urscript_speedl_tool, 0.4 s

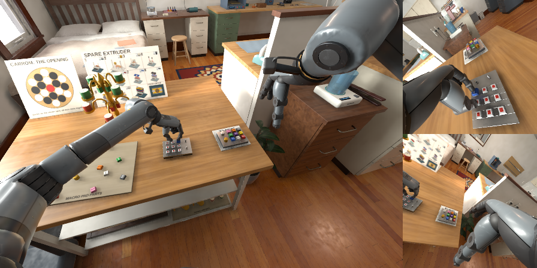R 183 264 351, 0 100 0, 7 0 100, 96, tips 17 -13 122, 29 106 124, 6 107 125, -18 107 121. L -123 557 515, 4 100 -1, -89 3 -46, 9, tips 17 -28 124, 25 -63 124, 6 -44 75, -13 -40 67. Camera 1406, 0 72 70, 100 0 0

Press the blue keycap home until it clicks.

speedl(in_tool([0.000, 0.000, 0.000, 0.00, 0.00, 0.00]), a=5) # right
rq_move(0) # right
set_thumb([0.000, 0.000, 0.000]) # right
set_index([0.000, 0.000, 0.000]) # right
set_middle([0.000, 0.000, 0.000]) # right
set_ring([0.000, 0.000, 0.000]) # right
speedl(in_tool([-0.001, 0.001, -0.011, 0.00, 0.00, 0.00]), a=5) # left
rq_move(230) # left
set_thumb([0.000, 0.000, 0.000]) # left
set_index([0.000, 0.000, 0.000]) # left
set_middle([0.000, 0.000, 0.000]) # left
set_ring([0.000, 0.000, 0.000]) # left
